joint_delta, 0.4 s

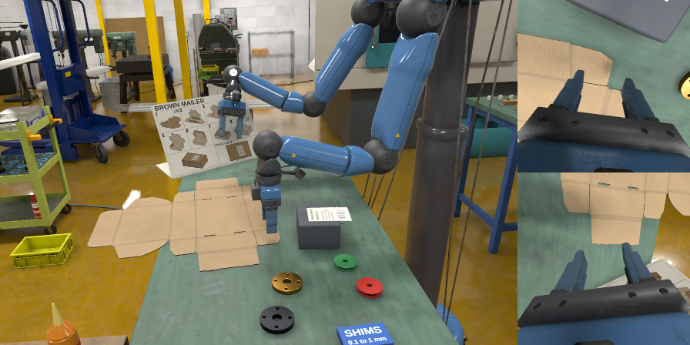R joints 10 24 94 28 -113 72, 573 -205 170, 10 42 -90, 93 30 23, 56. L joints 11 7 102 2 -109 -5, 466 280 65, 0 -4 -100, -9 99 -4, 60. Torso joints 762. Base. Camera 521 1251 616, -3 -92 -38, -100 5 -4

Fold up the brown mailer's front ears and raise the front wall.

R345421514364549171503 L484491458509553525500 B500500500
